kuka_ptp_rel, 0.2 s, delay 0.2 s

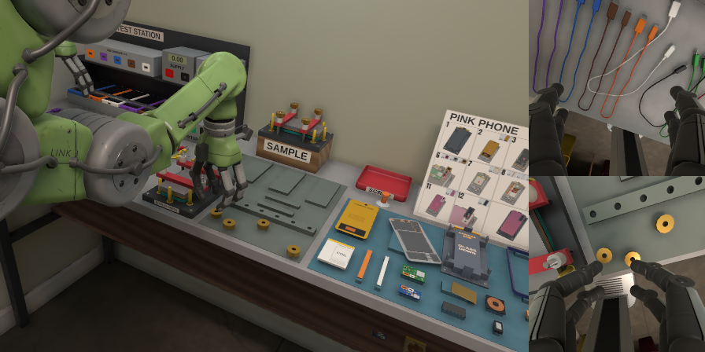R joints -12 -42 96 48 136 124 -114, 440 -126 71, 6 -1 -100, -12 -99 0, 33, tips 18 -25 147, 18 25 147, -18 25 147, -18 -25 147. L joints 34 10 75 23 128 138 -147, 496 480 146, 0 0 -100, 50 -87 0, 126, tips 18 74 147, 18 -74 147, -18 -74 147, -18 74 147. Torso joints 739. Base. Camera -122 -545 498, 77 43 -46, 54 -84 11

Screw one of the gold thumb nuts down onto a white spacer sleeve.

R: PTP_REL {A1 1.08, A2 0.46, A3 -0.26, A4 -1.31, A5 0.49, A6 -0.34, A7 -4.42}
R: GRIP(33.3)
L: PTP_REL {A1 0.01, A2 -0.04, A3 0.05, A4 0.01, A5 -0.01, A6 0.02, A7 -0.02}
